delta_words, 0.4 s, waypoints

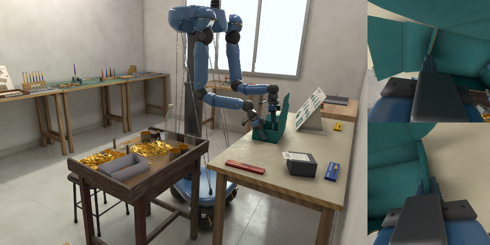R 518 567 1498, 49 82 -29, -50 0 -86, 14. L 637 523 1704, 11 99 -7, -50 0 -87, 0. Base. Camera 596, 1 30 95, 100 -2 0

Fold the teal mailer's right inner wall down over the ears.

R left 1 down 20 near 3 tipaway 0 close 2 L left 1 down 9 away 1 tipaway 1 tipleft 1 B500500500
